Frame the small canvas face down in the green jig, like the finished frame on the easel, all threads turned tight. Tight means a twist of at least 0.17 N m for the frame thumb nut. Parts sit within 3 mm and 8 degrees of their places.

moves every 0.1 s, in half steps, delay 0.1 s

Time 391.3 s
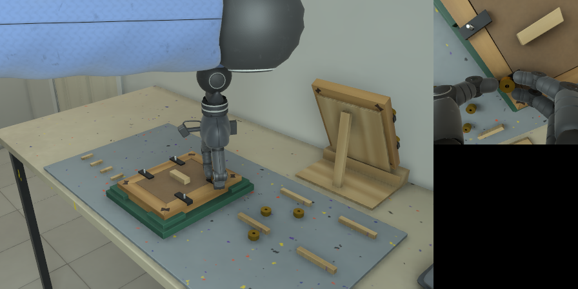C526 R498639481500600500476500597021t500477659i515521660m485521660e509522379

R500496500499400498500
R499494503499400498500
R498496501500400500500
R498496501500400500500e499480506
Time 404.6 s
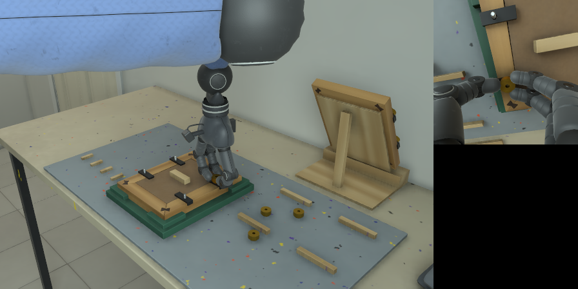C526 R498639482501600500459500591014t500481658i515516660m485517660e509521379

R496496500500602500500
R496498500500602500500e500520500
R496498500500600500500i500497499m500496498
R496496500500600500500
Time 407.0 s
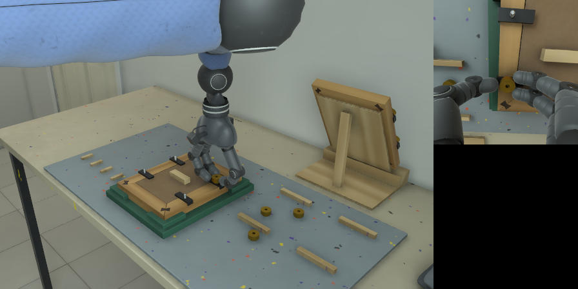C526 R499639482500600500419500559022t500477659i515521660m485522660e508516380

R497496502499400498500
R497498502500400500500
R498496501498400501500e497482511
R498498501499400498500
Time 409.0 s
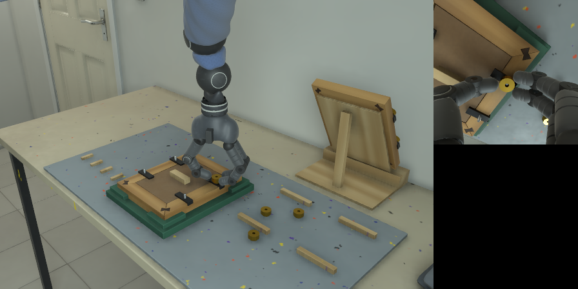C526 R498639482500600500598500478022t500477659i515521660m485522660e501487393

R497498499
hold
Rt500505500i500496500m500495500
R497498499500504500500i500495500e505516497
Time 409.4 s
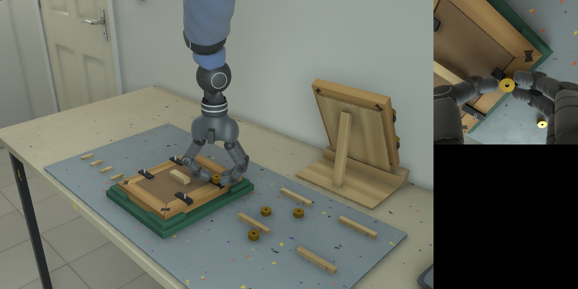C526 R498639482500600500598500482020t500478659i515520660m485521660e501486394

R498498501500508500500t500505500i500495500m500495500e507522493
R498498501500512500500t500499500i500499500m500499500e507522493
R498498501500514500500t500501499i500499499m500499499
R498498501500524500500t500503497i500498498m500498498
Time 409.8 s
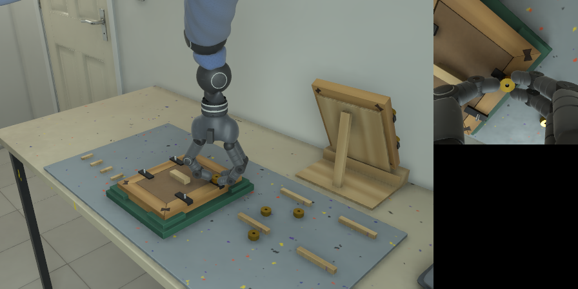C526 R498639482500600500597500475016t500479659i515517660m485518661e502489392

R497498499499536498500t500505497i500497498m500497498
R498496501500560500500i500498499
R498496501500582500500t500505498i500497499m500496499
R499498498500596500500t500504498m500497499
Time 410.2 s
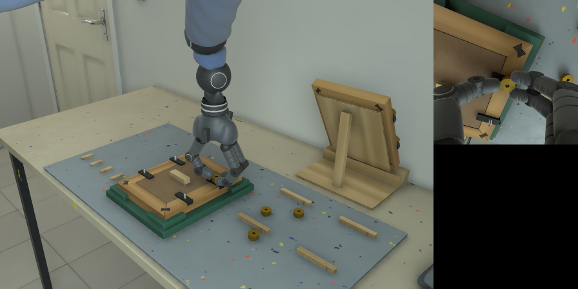C526 R498639483500600500578500437014t500480658i515517659m485517660e504494390

R498498501502600499500m500497499e509532488
R498498501502600499500
R499496498500600500500m500497499
R499498498500600500500
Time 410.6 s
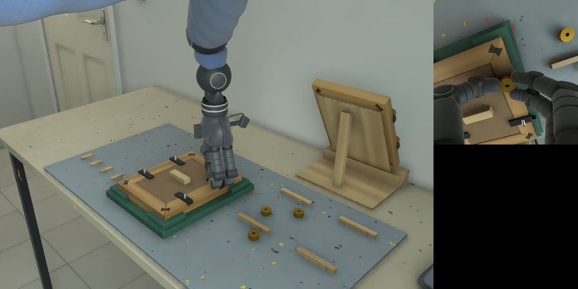C526 R498639483501600500525500403014t500480658i515517659m485517660e505498388

R499498498500600500500e507532489
R499498498500600500500
R499496498500600500500
R499498498502600499500e505530490
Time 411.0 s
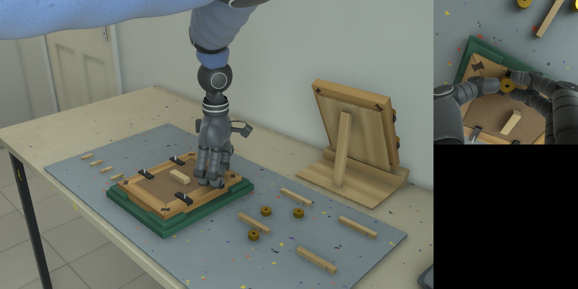C526 R499639482500600500446500416014t500480658i515516659m485517660e507506384

R499498498502600499500
R496496498500600500500
R496498498500600500500e504528491
R497498499500600500500
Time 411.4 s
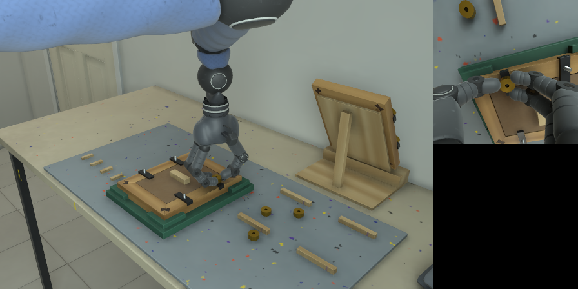C526 R499639482500600500406500466014t500480658i515516659m485517660e508510383

R496496498500600500500
R496496498502600499500e502526492
R496498498502600499500
R496498500501600502500e504524491
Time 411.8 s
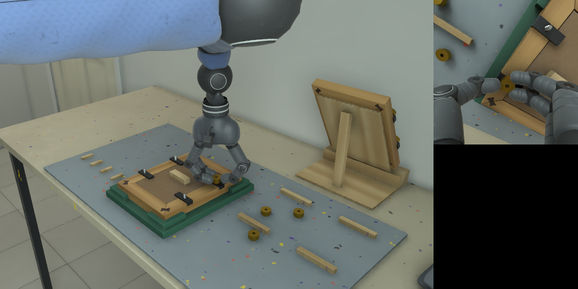C526 R499639482501600500411501546014t500480658i515516659m485517660e508517380

R496498500501600502500
R496498500500600500500
R496498498500600500500
R496496498500600500500e502518496
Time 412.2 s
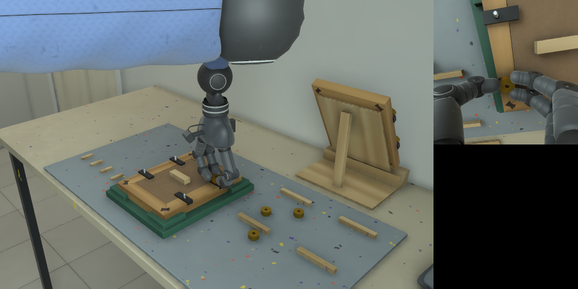C526 R498639482500600500465500594014t500480658i515516659m485517660e509522379

R496496500500600500500
R496496500500600500500
R496498500500600500500e500522496
R496498500500600500500
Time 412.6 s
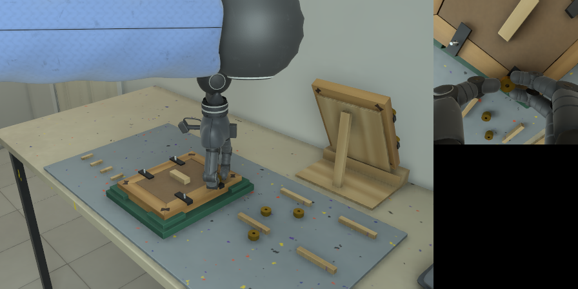C526 R498639482500600500537500593014t500480658i515516659m485517660e509525378

R497496502502600499500
R498496501502576499500
R498496501500536500500
hold
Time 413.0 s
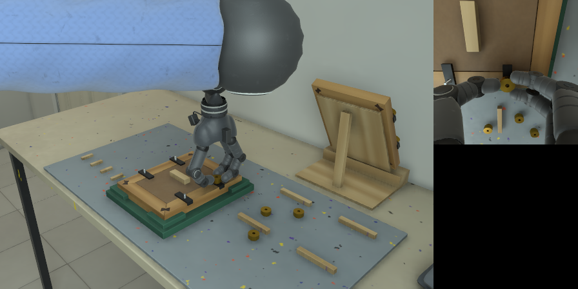C526 R498639482500600500578499562014t500480658i515516659m485517660e509529377

Rt500503499i500499500m500498499
hold
R497496499500496500500t500501500m500499500e500492504
R497498499500490500500t500500499i500500499m500500499e500480504
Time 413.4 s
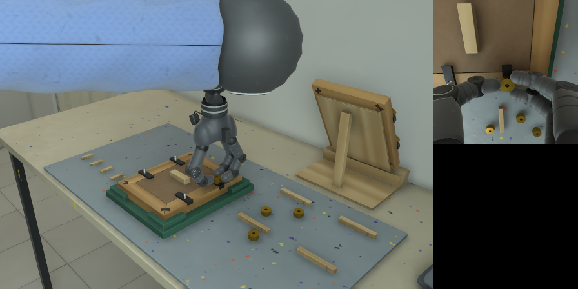C526 R498639482500600500578500562014t500480658i515517660m485517660e509529378

R497498499500478500500t500499500i500501500m500502500e500482504
R497496499500464500500t500497500i500503500m500503500
R497496499500444500500t500497500m500503500
R499496498500422500500e501488502
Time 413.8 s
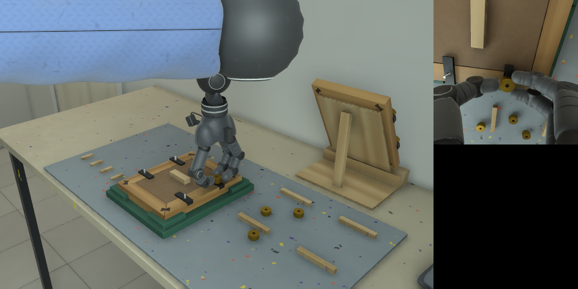C526 R498639482500600500564500577019t500478658i515519660m485519660e509525378

R499496498499408498500t500500499
R497496499499404498500e500484504
R498496501500402500500i500501500m500501500
R500496500500402500500t500500501e499478506
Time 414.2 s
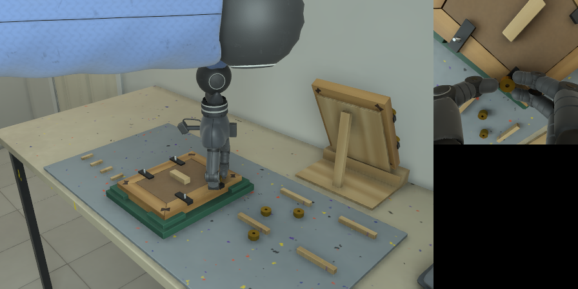C526 R498639482501600500502500600021t500477658i515520660m485521660e509521379

R500496500499402498500i500502500
R498496501499402498500i500501500
R496500500500400500500
R498496501500400500500e499480506
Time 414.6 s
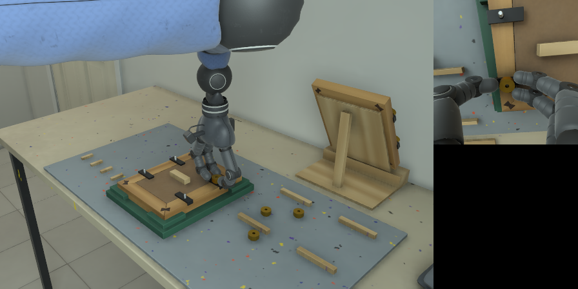C526 R498639482501600500436500576022t500477659i515521660m485521660e508517380

R500496500499402498500
R499494503499402498500
R496498500499402498500e496478512
R497496502500402500500
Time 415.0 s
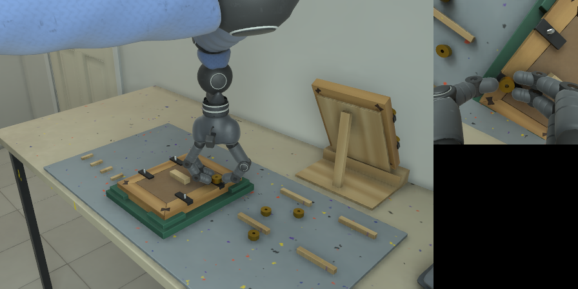C526 R499639482501600500401501514022t500477659i515521660m485521660e508512382

R498496501500402500500
R499494503500402500500e496476512
R496498500499400498500
R495496503499400498500
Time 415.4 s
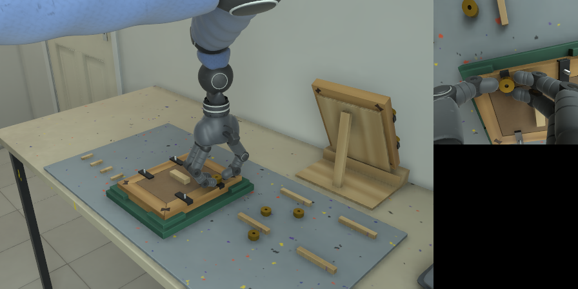C526 R499639482500600500422501437022t500477659i515521660m485521660e507505384

R496498500499398498500e495480515
R498496501500398500500
R497496502500398500500e493476516
R496498500500398500500
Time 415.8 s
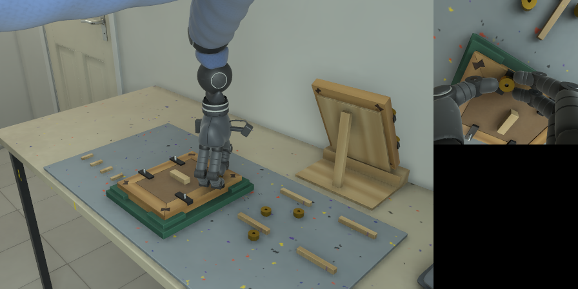C526 R498639483500600500485500401022t500477659i515521660m485521660e505499387

R496496500499396498500e492472517
R496496500499396498500
R496496500500398500500e490470518
R494496499500398500500
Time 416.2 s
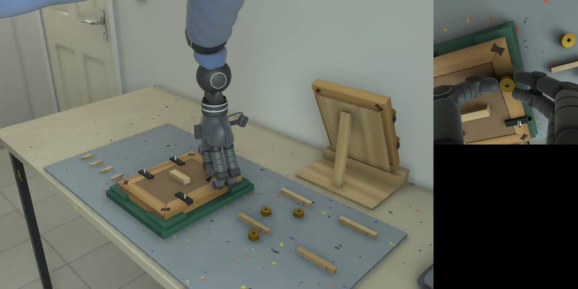C526 R498639483500600500557500418022t500477659i515521660m485521660e503493391

R496496498499398498500
R496498498499398498500
R497496499500396500500e486470523
R497496499500396500500
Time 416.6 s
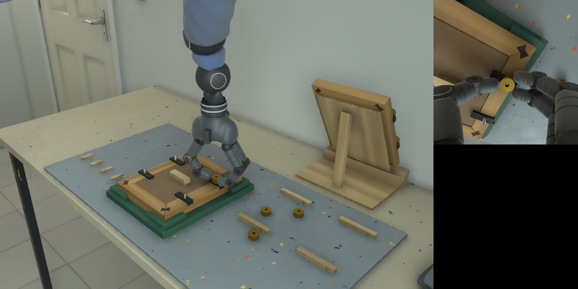C526 R498639482501600500596499471022t500477659i515521660m485521660e502488393

R496496498500416500500
R496496500500456500500
hold
hold
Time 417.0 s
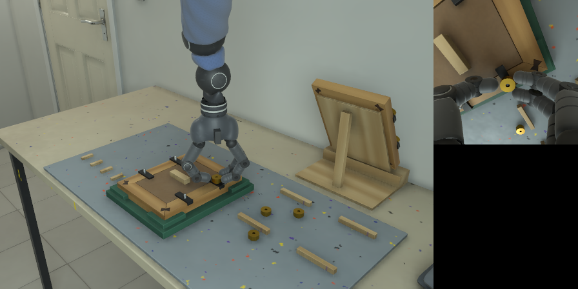C526 R498639482500600500598500519022t500477659i515521660m485521660e499482397

hold
R497498499500504500500t500505500i500495500m500495500e504514500
R497498499499508498500e509522495
R497498499499512498500t500505500i500495500m500495500e513532487
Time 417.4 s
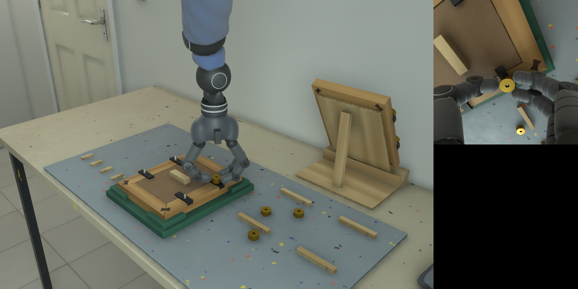C526 R498639482501600500599499516016t500480659i515518660m485519660e500483396

R498498501500516500500t500499500i500495500m500500499
R500498500500524500500t500503497i500497498m500496498e510528489
R498498501500536500500t500509494i500494496m500492496e515540482
R497498499500560500500e519556474
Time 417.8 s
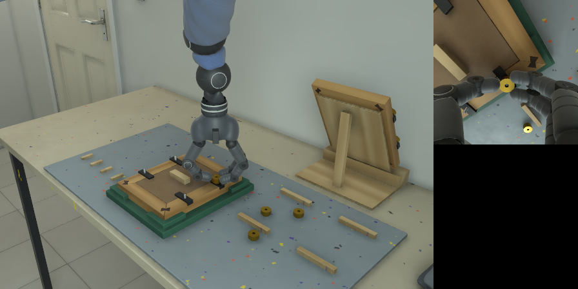C526 R498639482501600500600499498013t500480658i515515659m485517660e502489392

R498496501500582500500t500508496
R498496501500596500500t500509496i500494497m500492497
R498496501500600500500t500511495i500492496m500490496
R498496501500602500500t500512494i500491495m500489495
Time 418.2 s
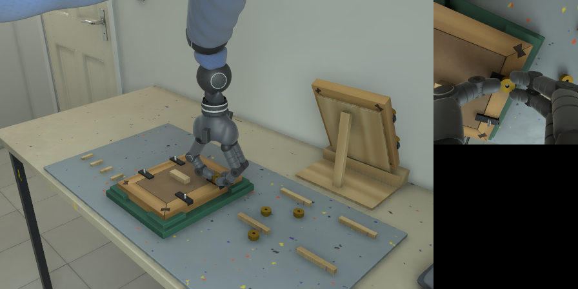C526 R498639483500600500578500437012t500482658i515515659m485517660e505498388

R500498500502602499500i500491495e508532486
R500496500502602499500
R497496499500602500500
R499498498500602500500
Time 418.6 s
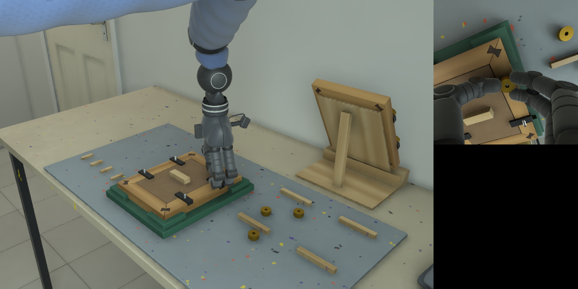C526 R498639483500600500523500403011t500482658i515515659m485517659e506503386

R499498498500602500500e505528490
R499496498502600499500e502512496
R499496498500594500500
R497496499500592500500e502518496
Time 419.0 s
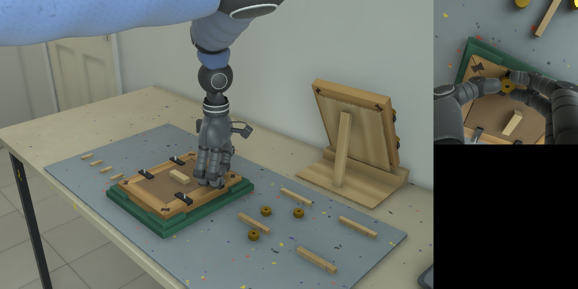C526 R499639483500600500445500417011t500482658i515515659m485517659e507508383

R499498498500596500500
R497496499500600500500
R499496498500602500500e504526491
R497496499500602500500
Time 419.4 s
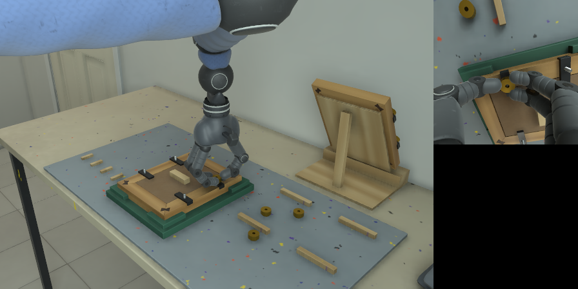C526 R499639482500600500406500465011t500482658i515515659m485517659e508512382

R497496499500600500500
R496498498500598500500e501526494
R496496498500598500500
R496496498500596500500
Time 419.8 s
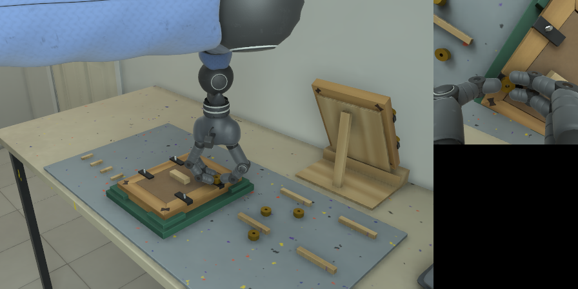C526 R499639482500600500411500545011t500482658i515515659m485517660e508518380

R496496500500586500500e499502503
R496496500500572500500e497476514
R496496500500562500500e497474514
R497496499500556500500e499486506
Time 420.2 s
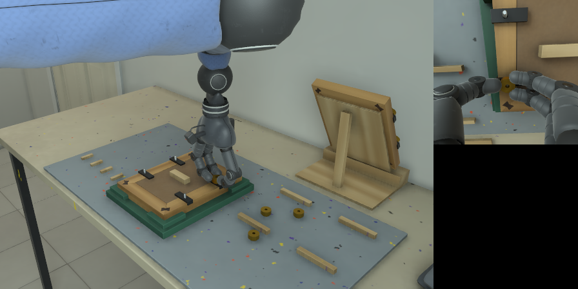C526 R498639482500600500448500586011t500482658i515515659m485517660e508515381

R497496499500556500500e499484506
R497496499500558500500e499488506
R497496499500558500500
R496496500500556500500
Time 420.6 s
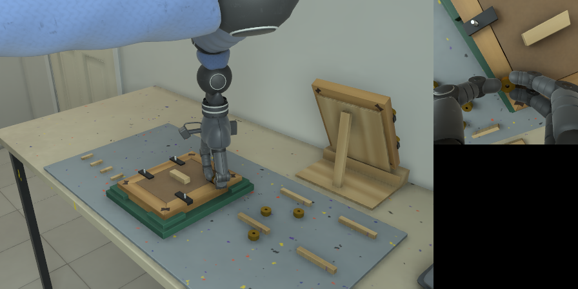C526 R498639482501600500482500598011t500482658i515514659m485517660e508513382

R497496499500548500500
R498496501500534500500
R498496501500522500500e500504500
R497496499500496500500
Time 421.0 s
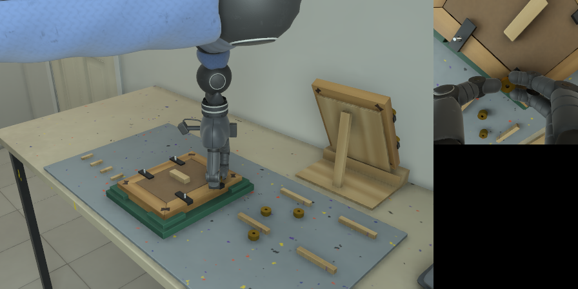C526 R498639482500600499512500599011t500482658i515513659m485517660e508515381

hold
hold
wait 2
R497498499t500508496i500494497m500491496
R497500499t500503499i500498499m500497499
